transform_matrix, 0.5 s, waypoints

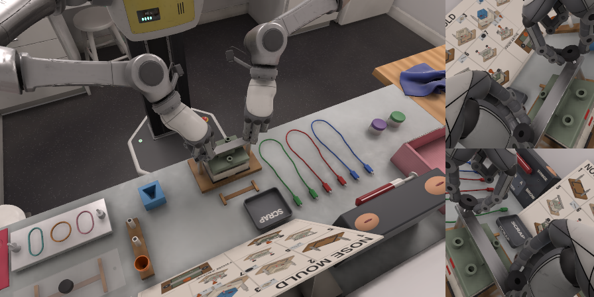R 591 -71 122, 0 0 -100, 86 51 0, 21, tips 15 31 134, 25 69 136, 6 67 135, -11 46 60. L 590 79 122, 0 0 -100, -87 50 0, 21, tips 15 -31 134, 26 -67 135, 7 -69 136, -11 -47 60. Base. Camera 1002 -200 716, -53 26 -81, 42 91 1
right matrix: -0.506 0.863 0.002 0.591 0.863 0.506 0.001 -0.071 0.000 0.002 -1.000 0.122; gripper: 0.021; thumb: 0.015 0.031 0.134; index: 0.025 0.069 0.136; middle: 0.006 0.067 0.135; ring: -0.011 0.046 0.060
left matrix: -0.499 -0.866 -0.003 0.590 -0.866 0.499 -0.001 0.079 0.002 0.002 -1.000 0.122; gripper: 0.021; thumb: 0.015 -0.031 0.134; index: 0.026 -0.067 0.135; middle: 0.007 -0.069 0.136; ring: -0.011 -0.047 0.060
base: 0.000 0.000 0.000

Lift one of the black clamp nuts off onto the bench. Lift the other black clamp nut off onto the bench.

right matrix: -0.504 0.863 0.002 0.589 0.863 0.504 0.003 -0.087 0.002 0.003 -1.000 0.137; gripper: 0.006; thumb: 0.015 0.044 0.131; index: 0.025 0.061 0.133; middle: 0.006 0.062 0.133
left matrix: -0.450 -0.893 -0.004 0.594 -0.893 0.450 -0.002 0.099 0.003 0.003 -1.000 0.137; gripper: 0.006; thumb: 0.014 -0.044 0.130; index: 0.025 -0.061 0.134; middle: 0.007 -0.060 0.132; ring: -0.011 -0.046 0.060
base: 0.000 0.000 0.001
